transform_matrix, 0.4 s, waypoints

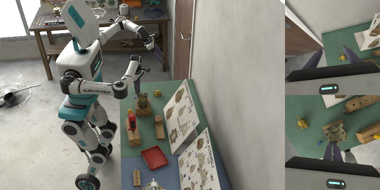R 390 59 159, 0 -1 -100, -26 -97 1, 8. L 524 317 279, 53 8 -85, 16 -99 0, 90. Base. Camera 777 -1525 1456, -17 76 -63, 98 18 -4
right matrix: 0.966 -0.260 0.000 0.390 -0.260 -0.966 -0.008 0.059 0.002 0.008 -1.000 0.159; gripper: 0.008
left matrix: 0.835 0.157 0.528 0.524 0.133 -0.988 0.084 0.317 0.534 0.001 -0.845 0.279; gripper: 0.090
base: 0.000 0.000 0.000

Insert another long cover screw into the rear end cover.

right matrix: 0.966 -0.259 0.001 0.390 -0.259 -0.966 -0.007 0.060 0.003 0.007 -1.000 0.159; gripper: 0.023
left matrix: 0.835 0.157 0.528 0.524 0.134 -0.988 0.083 0.317 0.534 0.001 -0.845 0.279
